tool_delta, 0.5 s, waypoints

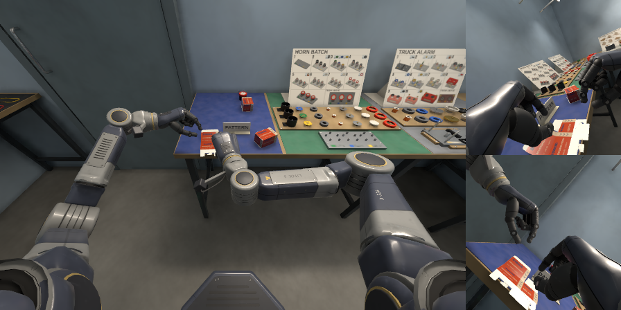R -54 381 415, -19 69 70, -26 -72 64, 3, tips 15 34 124, 16 59 125, 6 44 73, -10 40 65, -21 39 59. L -138 361 480, 66 74 10, -62 62 -47, 6, tips 15 -31 124, 16 -61 125, 6 -44 74, -10 -40 66, -22 -39 60. Base. Head 0 46. Camera 467, 0 72 70, 100 0 0

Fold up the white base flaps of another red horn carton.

R502485508475503510503t500498501i500503501m500500501r500500500l500500501 L497514516546487509497t499500501i500498501r500500500l501499500 B500500500 E501500
